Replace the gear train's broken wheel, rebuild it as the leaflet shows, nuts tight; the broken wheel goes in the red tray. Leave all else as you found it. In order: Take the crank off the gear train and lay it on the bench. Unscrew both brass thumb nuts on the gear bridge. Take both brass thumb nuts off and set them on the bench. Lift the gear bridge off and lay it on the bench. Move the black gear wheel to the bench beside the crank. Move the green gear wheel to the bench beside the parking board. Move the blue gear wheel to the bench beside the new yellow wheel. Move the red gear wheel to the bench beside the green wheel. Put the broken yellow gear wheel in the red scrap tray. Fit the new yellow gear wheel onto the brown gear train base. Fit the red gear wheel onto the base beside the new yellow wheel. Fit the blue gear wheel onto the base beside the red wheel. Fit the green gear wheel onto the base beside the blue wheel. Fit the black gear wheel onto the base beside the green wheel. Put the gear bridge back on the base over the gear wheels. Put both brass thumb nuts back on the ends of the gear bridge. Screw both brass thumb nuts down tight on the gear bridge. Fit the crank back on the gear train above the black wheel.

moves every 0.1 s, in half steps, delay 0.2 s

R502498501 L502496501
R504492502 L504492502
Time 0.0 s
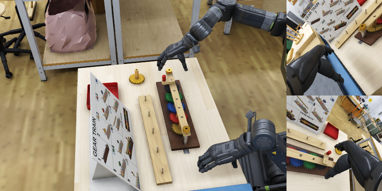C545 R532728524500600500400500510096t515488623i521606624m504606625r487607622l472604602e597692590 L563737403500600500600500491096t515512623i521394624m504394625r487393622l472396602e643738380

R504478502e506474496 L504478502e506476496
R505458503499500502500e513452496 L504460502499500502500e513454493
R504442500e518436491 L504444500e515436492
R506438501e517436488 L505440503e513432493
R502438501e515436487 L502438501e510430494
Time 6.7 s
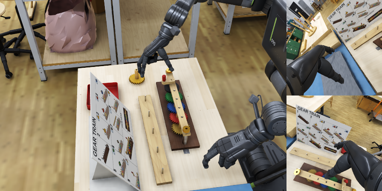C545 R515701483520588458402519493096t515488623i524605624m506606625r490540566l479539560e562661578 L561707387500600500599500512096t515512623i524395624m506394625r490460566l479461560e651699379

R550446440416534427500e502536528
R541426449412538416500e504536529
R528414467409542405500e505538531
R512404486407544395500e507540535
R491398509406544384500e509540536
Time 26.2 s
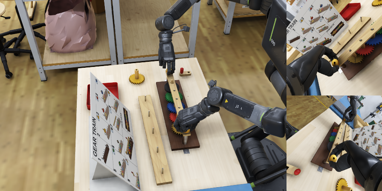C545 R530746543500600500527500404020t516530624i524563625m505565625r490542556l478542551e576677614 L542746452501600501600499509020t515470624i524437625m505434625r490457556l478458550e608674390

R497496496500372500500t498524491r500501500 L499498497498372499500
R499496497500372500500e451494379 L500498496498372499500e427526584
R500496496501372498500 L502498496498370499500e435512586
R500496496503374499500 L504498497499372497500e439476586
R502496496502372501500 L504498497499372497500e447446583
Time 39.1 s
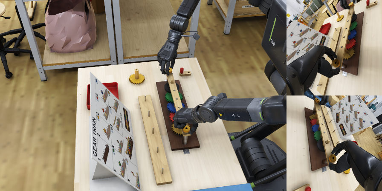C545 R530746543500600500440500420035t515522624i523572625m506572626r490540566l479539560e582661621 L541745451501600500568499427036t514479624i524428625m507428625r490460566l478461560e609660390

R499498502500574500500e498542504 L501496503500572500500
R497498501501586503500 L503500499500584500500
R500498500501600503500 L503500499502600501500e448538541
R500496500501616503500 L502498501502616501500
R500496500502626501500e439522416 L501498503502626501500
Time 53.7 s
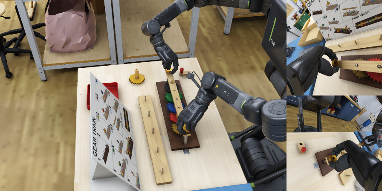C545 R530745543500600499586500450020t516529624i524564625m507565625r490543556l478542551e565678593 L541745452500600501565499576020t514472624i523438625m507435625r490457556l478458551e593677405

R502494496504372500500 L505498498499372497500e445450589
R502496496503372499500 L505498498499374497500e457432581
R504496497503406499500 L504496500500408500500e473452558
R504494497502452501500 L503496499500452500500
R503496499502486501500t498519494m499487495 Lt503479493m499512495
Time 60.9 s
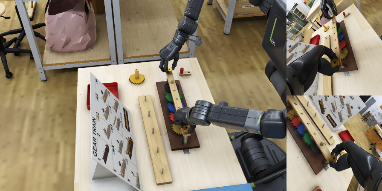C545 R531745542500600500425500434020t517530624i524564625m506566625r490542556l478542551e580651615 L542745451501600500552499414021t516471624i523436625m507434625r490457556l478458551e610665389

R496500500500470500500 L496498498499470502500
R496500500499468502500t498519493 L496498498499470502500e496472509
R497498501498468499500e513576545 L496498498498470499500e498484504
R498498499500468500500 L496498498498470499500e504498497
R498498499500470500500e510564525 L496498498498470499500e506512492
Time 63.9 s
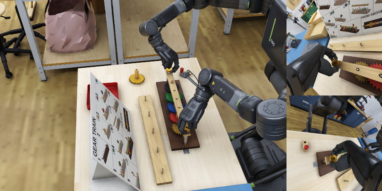C545 R530742543501600500583499445021t513530624i524564625m506567625r490543556l478542551e567677597 L541742451501600500569499573021t515471624i524436625m506434625r490457556l478458551e596676401

R441484502502596501500t502512497m500490496 L564484469500594500500t501485496i499506498m500508497e609472407
R433490500502610501500t502514496i499496499m500489496e522492542 L574490468502608501500t501483495i499507498m500509496
R435496501499610502500t502516495i499495498m499488495e520488541 L573496469502606501500t501481494i499508498m500510496
R436498502499604502500t501519494i499494498m499488495 L566496470502600501500
R445508502499588502500 L560500474500592500500t502480494i499509498m500511496
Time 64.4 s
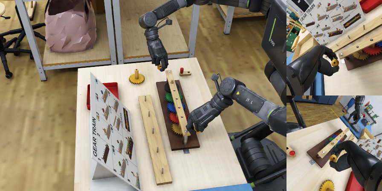C545 R515740543501600500515500401020t515530624i524564624m506566625r490543556l478542551e570676605 L557740444501600500600499500020t515471624i524436625m506434625r490457556l478458551e622671382

R457524501499570502500 L552500477500582500500
R468536502499554502500 L546500478503572499500
R474544503499544502500e500502500 L544502479503568499500
R484562501501530503500 L544524479502568501500
R494580499 L543552481502568501500e517508497
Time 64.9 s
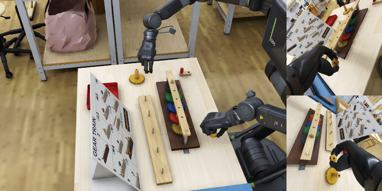C545 R505747543501600499464500407020t515530624i524564624m506566625r490543556l478542551e572675608 L569741439501600499579499439020t515470624i524436625m507434625r490457556l478458551e644671375

R502592501 L529578487500546500500e491506500
R501584503t501516495i499495499m500489496 L513590496500522500500e468512506
R501562503t501512497i499498500m500491497 L504592500
R500534500 L502582501
R503518499i499497499 L502560501
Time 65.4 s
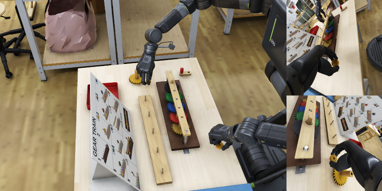C545 R505766543500600500461500408020t515530624i524564625m506566625r490543556l478542551e571685604 L574758437501600500560499420020t515470624i524436625m507434625r490457556l478458551e641674376

R504514502 L502534501
R502508501 L504518502
R502502501 L502514501
hold
hold
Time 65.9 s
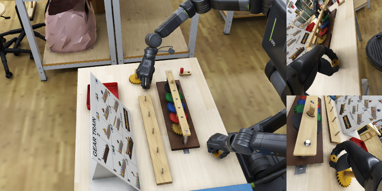C545 R505769543500600500461500408021t516530624i523565625m506566625r490543556l478542551e571688603 L574769437501600500560499420020t515470624i524436625m507434625r490457556l478458551e637677377

L502498501
hold
Rt499512496
hold
Lt503480494i498509497
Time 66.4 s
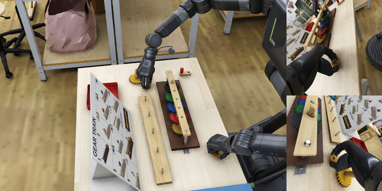C545 R505769543500600500461500408021t515530624i523565625m506566625r490543556l478542551e571688603 L574769437500600500560500420020t515470624i524436625m507434625r490457556l478458551e637677377

R500498500
hold
hold
hold
R502500501t500507498i500498499m500495498 Lt501489497i499505498m499506498
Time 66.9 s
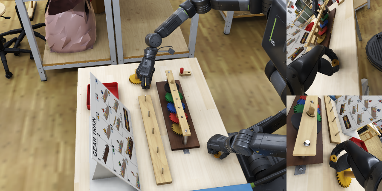C545 R504769543500600500461500408021t515530624i523564625m506566625r490543556l478542551e571688603 L574769437500600500560499420020t516471624i524436625m507434625r490457556l478458551e637677377

Rt500501500i500499500m500499500 Lt500499500i500501500m500501500
Rt500499500i500501500m500501500 Lt500501500i500499500m500499500
R502494501t500499500i500502500m500502500 L502494501t500501500i500498500m501498500
R502476501t500498500i500503500m500502500 L502476501t500501500i500498500m500498500
R502452501t500498500i500503500m500503500 L502452501t500502500i500497500m500497500
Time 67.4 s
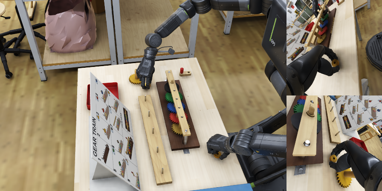C545 R505769543500600500461500408024t515527624i524565625m506568625r490543556l478542551e571688603 L574769437501600500560499420024t515473625i524435625m507433625r490457556l478458551e637677377

R502424501t500494500i500506500m500505500r500499502l500499501e502452519 L501424503t500508500i500493500m500493500r500501502l500501501
R503406504t500494500r500498506l501498505e505442522 L502406501t500507500i500493500m500495500r500502506l501502505
R504390500498504499500t500495500i500505500r500499504l500499504e506432523 L498392504500498500500r500501504l500501504
R509392500501510498500i500502501r500497504l501498504e511428523 L495394506500494500500r500503504l500500505
R521422495501522498500i500501501r500498504l501498503e513432522 L485424513500486500500r500502504l500501504
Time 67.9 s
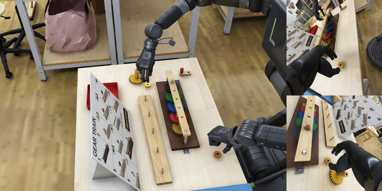C545 R505749543500600499459499409037t515521624i524573625m506573625r490541560l478540555e572677608 L574748437500600500561500421038t515480625i524427625m507426625r490458560l478460555e645673375

R529460492500532500500l501499503e515436519 L478460518500478500500l501501504
R535484488500538500500 L471482522498474499500
R535488488500540500500r500500502l500500501e509422496 L469486522500472500500r500500502
R535488488500540500500l500500501 L471486523500472500500
R536488491500540500500r500501501l500500501e504426478 L472488524500472500500r500499501
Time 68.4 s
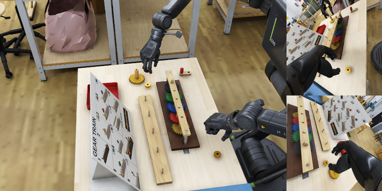C545 R511740540500600500438500421038t515520624i524573626m506573625r490539564l479539558e575660611 L568740440500600499573499432039t515480625i524426625m507426625r490461564l479461559e642670376

R537492489500538500500r500501501e504454487 L472492524500472500500r500499501e462506508
R537498489499538497500e504488502 L471496523500472500500e462514508
R532498489498538499500e504518515 L471498522500472500500e463516511
R531498491500538500500e504534520 L471498522499472502500e462518514
R532498489499538502500e501540516 L471498523499472502500e459518515
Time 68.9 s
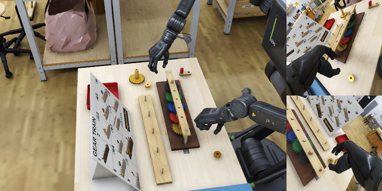C545 R520739538500600500417500444038t515520624i524573626m506573625r490540566l478539559e576651609 L561739446501600500587499451039t515480625i524426625m507426625r490460566l479461559e633672378

R535498488500540500500e496536507 L466498528500468500500e450520520
R546496485500552500500 L444498541500448500500
R550496485500558500500 L426498555500432500500
R535498488499540502500 L422498557499430502500
L439496546499444502500
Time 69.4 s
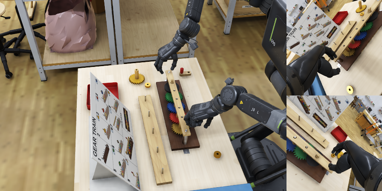C545 R529739535500600500402500480038t515520624i524573626m506573625r490540566l478539559e574659610 L549739454502600500599499486039t515480625i524426625m507426625r490460566l479461559e616677385

L466498528499466502500
R504498502
hold
hold
hold
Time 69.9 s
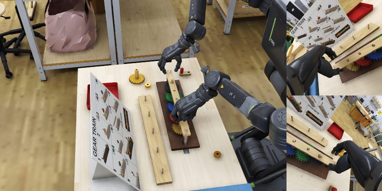C545 R531739534499600499401499487038t515520624i524573626m506573625r490540566l478539559e573659609 L540739460501600500599499513039t515480625i524426625m507426625r490460566l479461559e604679394

R500498500500502500500
hold
hold
hold
hold
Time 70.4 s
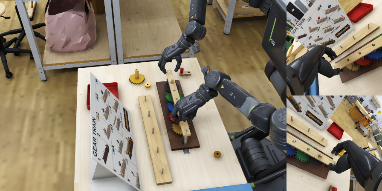C545 R531739534499600499401499488038t515520624i524573626m506573625r490540566l478539559e573659608 L540739460501600500599499512039t515480625i524426625m507426625r490460566l479461559e604679394

hold
L501498498
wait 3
R503512499 L502510501
R503524499501500498500 L502524501
R504534500 L502532501
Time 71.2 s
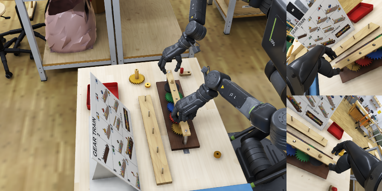C545 R531740534499600499401499488038t515520624i524573626m506573625r490540566l478539559e573659608 L540740460501600500599499512039t515480625i524426625m507426625r490460566l479461559e604679394

R503532499 L502534501499500502500e495510506
R503532499502498501500e492516489 L502532501e496510504
R503530499e493514492 L502530501
R503518499e495508493 L502518501
hold
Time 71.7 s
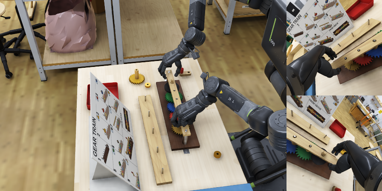C545 R531748534500600501401500487038t515520624i524573626m506573625r490540566l478539559e571664606 L540748460500600500599500512039t515480625i524426625m507426625r490460566l479461559e603682395

R502498501
hold
L502498501
Rt500505500i500494500m501495500 Lt500494500i500505500m500506500
Rt500510500m501490500 Lt500489500i500510500m500510500
Ri500494500m500495500 Lt500494499i499502500m500502500
Rt500503500i500494500m500495500 Lt501487497i499506499m499505498r500500497l500500498
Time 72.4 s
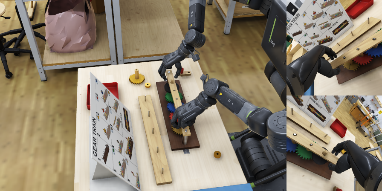C545 R531749534500600501401500487033t515523624i524570626m506571625r490540566l478539559e571664606 L540749460500600500599500512034t515478625i524429625m507429625r490460566l479461559e603683395

Rt501505499i500496499m499497499 Lt502480493i499508497m499508496
Rt501513496i499492497m500493497r500500497l501501498 Lt502480494i499510498m499510497r500500497l501500497
Rt502521494i498490497m499491496 Lt502480494i499510498m500510497r500500497
Rr500500497l501501497 Lr500500497l501499498
R502488501t502521493i499489497m499490496r500500497 L502486501m500509497r500500497l501499498
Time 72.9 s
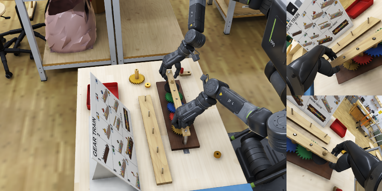C545 R531749534500600501401500487025t515526624i524567625m506567625r490540564l479539558e571664606 L540749460500600500599500512025t515473624i524433625m506433625r490460563l479461557e603683395

R502470501t502521494l500500498 L502470501i499509497r500500497l500500498
R502452501r500500497l500500498 L502452501l500500498
R502444501 L502444501r500499497l500500498
R519450503r500501497l500501498 L519448503
R547462505e514476516 L547462505e513478488
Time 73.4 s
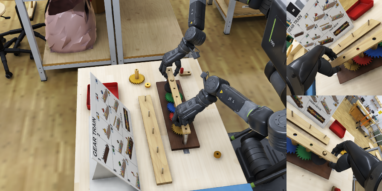C545 R531743534500600501401500487025t515527624i524566625m506566625r490540560l479540555e573661607 L540743460500600500599500512025t515473624i524433625m507433625r490460559l479460553e603680394

R579478508r500501498l500501498e516486521 L579478508t501480494r499499499l500499499
R601488512e517492524 L601490512
R610502512r500501498l500501498e512502521 L609502514
R607514513 L607514513r500499499l500499499
R582538510 L584536511
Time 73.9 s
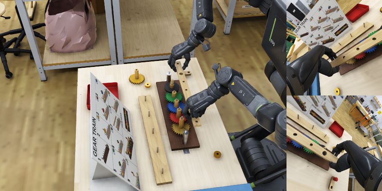C545 R546737536500600500401500487025t515527624i524566625m506566625r490541557l478541552e576658613 L556737462499600500599501512025t515473624i524433625m507433625r490459557l478459552e608678390

R547566505m500490497r499502499 L550566507
R517586502 L519586503
R502592501e490578493 L502592501
R500590500 L500590500e499544511
R502582501 L502582501e499538511
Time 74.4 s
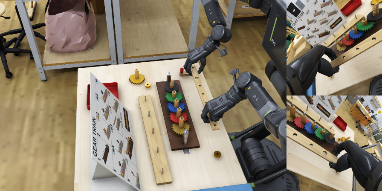C545 R560750538500600501401500487025t515527624i524566625m506566625r490543556l478542551e574671611 L570750464500600500599500513025t515473624i524433625m507433625r490458556l478458551e610688391

R502564501 L502564501e500530509
R502544501e504542500 L502544501
R503526499e508536506 L503528499
R502518501e510530507 L502520501
R502514501e507522504 L502514501
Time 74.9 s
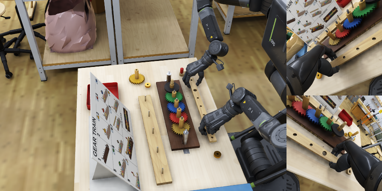C545 R560767538500600501401500487025t515527624i524566625m506566625r489543556l478542551e574683610 L569767464500600500599500512025t515473624i524433625m507433625r490458556l478458551e610695393

R500508500
hold
hold
Rt501511497i499495498m500495498 L500502500t501490498i499505499m500505499
Rt501500500i500500501m500499500 L500502500500498500500t500501500i500501500m500501500
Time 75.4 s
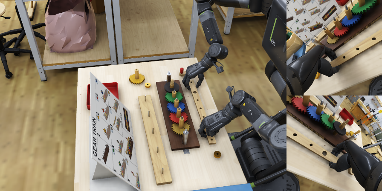C545 R560769538500600500401500487025t515527624i524566625m506566625r489543556l478542551e575686611 L570769464500600500599500512025t515473624i524433625m507433625r490458556l478458551e610696393

Rt500499500i500501500m500501500 Li500499500m500499500
R502498501t500498500i500502500m500502500 L503498499500500500500t500502500i500498500m500498500
R502480501t500499500i500503500m500503500 L503480499t500502500i500497500m500498500
R502454501t500498500i500503500m500503500 L503454499t500503500i500497500m500497500
R500422500t500495500i500505500m500505500r500498504l500499503e502450514 L500424500t500505500i500496500m500496500r500500503l500501503
R503402499t500496500r500499503e504440515 L502408501r500501504
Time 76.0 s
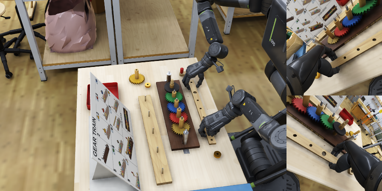C545 R560766538500600500401500487031t515524624i524569625m506570625r489543556l478542551e575684612 L569766464500600500599500513031t515476624i524430625m507430625r490458556l478458551e610694392

R499386497r500498507l501498506e505428516 L497394501r500502508l501502506
R491386496r500500504l501499503e508426515 L492394498l500501503
R458408481r500500504l500500503 L471416495l500500503
R426442465r500500502l500500502 L456452494r500500502l500500502
R401474453r500500502 L462482495r500500502
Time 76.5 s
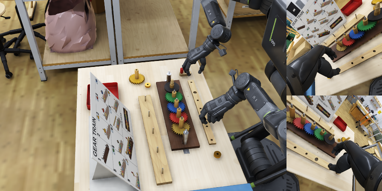C545 R557741536500600500401500487039t515520624i524573625m506574625r490541562l478540556e576668615 L567743463499600500599501513038t515480624i524427625m507427625r490460564l478460557e610683390

R393488449r500500502e469488451
R404496455l501500501e471492450 L498498499l501500501e498492499
R424496464r500499501e478496460
R458498481e487500476
R485500495r500499501l500499501 Ll500501501
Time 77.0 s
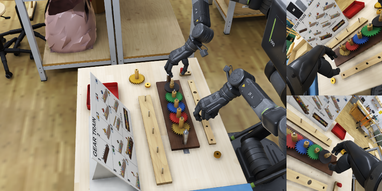C545 R534738525501600501401501487039t515520624i524573625m506574625r490541565l479540559e570665603 L562741462500600500599500513038t515480624i524427625m507427625r490460566l479460559e609680390

hold
hold
hold
R502518501t500505500i500495500m500495500
R503536499t501506499i500497499m500497499r500500499 L502498501
R504550500t500502500i500498500m500498500r501500500
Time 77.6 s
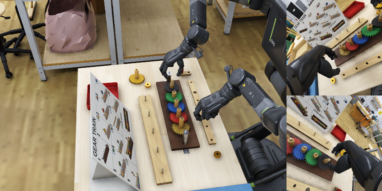C545 R532738524500600501401500487039t515520624i524573625m506574625r490540566l478539560e569665602 L563740462500600500599500513038t515480624i524427625m507427625r490460566l479461560e609680390

R502550501t500502500i500499500m500498500
R502552501497500501500t501509499i499495500m500495499r500500498l501501498
R502546501t501500500i499500500m500499500r499500500l501500500e497528492
R504530500t501508499i500496500m500496499r500500499l500500499e498514495
Rt499496501i501501501m500502501r500500501l500500501
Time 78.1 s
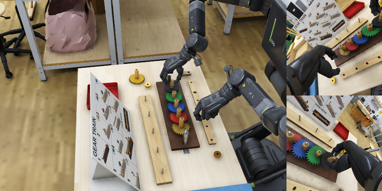C545 R532750524500600500401500487024t516528624i523568625m506567625r490540565l479539559e568673601 L563741462500600500599500513038t515480624i524427625m507427625r490460566l479461560e609680390

R502500501i501501500r500500501
Ri500502500
Ri500502500
hold
Rt500506500i500494500m500495500 Lt500496500i500504500m500505500
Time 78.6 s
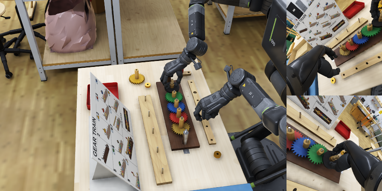C545 R532753524500600500401500487028t515526624i524569625m506569625r490540566l479539559e568674600 L563741462500600500599500513038t515480624i524427625m507427625r490460566l479461560e609680390

Ri500489500m500490500
Ri500494500m500494500 Lt500496500i500504500
Rt500505500i500494500m500494500 Lt500497500i500501500
Rt500503499i500498499m500499499 Lt500500501i500501500
Rt501508497i499496498m500497498r500500498l500500499 Lt500498500i500501500m500501500
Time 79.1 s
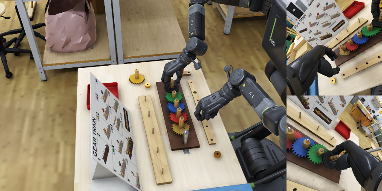C545 R532753524500600500401500487015t515530625i524560626m506560626r490540566l479539559e568674600 L563740462500600500599500513029t515475624i524431625m507431625r490460566l479461560e609680390

Rt501513496i499494498m500495497r500500497l501500497 Lt500499500m500499500
Rt501514496i499493498m500494498 Lt500499500m500499500
R502486501r500500497l501501497
R502466501r500500497l501500498
R500444500i498493498l500500498 Li500499500
R502428501r500500497l500500498
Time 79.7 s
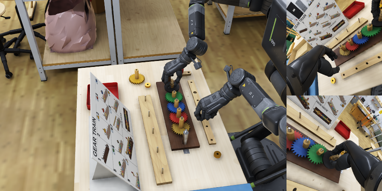C545 R532751524500600500401500487012t515532624i524559625m507559625r490540562l479540556e568673601 L562741462500600500599500513028t515475625i524432625m507431625r490460566l479461560e609680390

R502426501e506456510
R502434501r500501497l500501498e505456503
R502438505 L496498513
R501430516 L483498534
R502440541r500501498l500501498 L468500560
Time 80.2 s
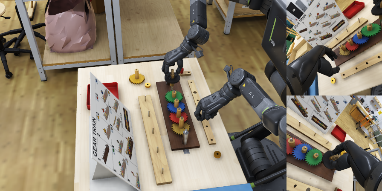C545 R532735524500600500401500487012t515532624i524559625m507559625r490541558l479541553e570663603 L562740463500600500599500513029t515475625i524431625m507431625r490460566l479461560e608680390

R502464577 L455498582
R502490604 L448496595e421506583
R502498613r499502499e568504588 L446496600e425504592
R503498611e573504583 L446496600e432504596
R502496608e576508576 L444496599e442506598
